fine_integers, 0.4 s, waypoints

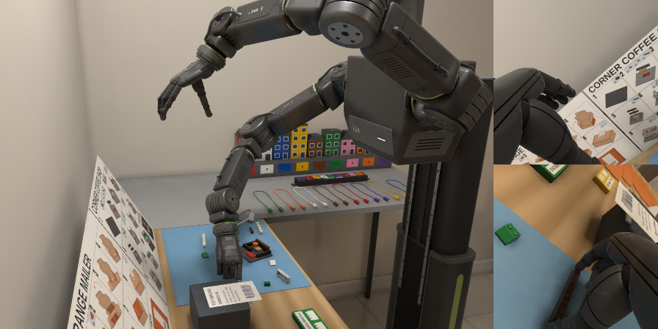R 457 -29 817, 0 0 -100, 5 100 0, 44, tips 13 1 104, 13 78 105, 5 36 62, -8 34 55, -18 33 50. L 569 -22 1250, 0 0 -100, -100 0 0, 81, tips 13 10 103, 18 -89 104, 3 -90 105, -11 -90 102, -24 -88 86. Base. Camera 697 898 1412, -27 -92 -29, -96 27 1
45722,-2947,81681,813,31382,-56,4380,1290,58,10426,1264,7759,10503,522,3638,6248,-789,3387,5542,-1754,3316,4965,56851,-2178,124973,22212,-22206,-40,8060,1266,1036,10330,1773,-8906,10424,334,-8957,10524,-1054,-9009,10211,-2367,-8790,8573,0,0,0

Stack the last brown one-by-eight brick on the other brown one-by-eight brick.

45749,-2999,81564,824,31377,-57,2572,1292,1055,10509,1256,6767,10582,523,3638,6048,-789,3387,5442,-1800,3308,4886,56835,-2188,124977,22211,-22205,-55,8060,1266,1036,10330,1773,-8906,10424,334,-8957,10524,-1054,-9009,10211,-2367,-8790,8573,19,3,3
